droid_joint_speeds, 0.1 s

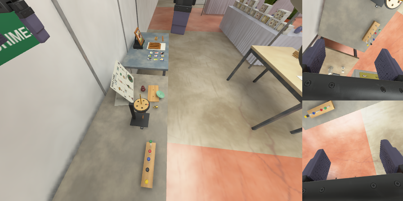R joints 135 8 -128 44 -38 103 -42, 608 -132 739, 1 5 -100, 94 -35 -1, 94. L joints 145 32 -129 68 -47 101 29, 545 296 738, 3 -2 -100, 7 -100 2, 94. Torso joints 499. Base. Camera 235 -7 841, 61 -6 -79, -9 -100 0

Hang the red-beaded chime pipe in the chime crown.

[0.00, 0.00, 0.00, -0.02, -0.01, 0.01, -0.02, 0.00, 0.00, -0.01, 0.00, 0.00, 0.01, -0.01, 0.01, 0.00, 0.000, 0.015, -0.001, 0.01]
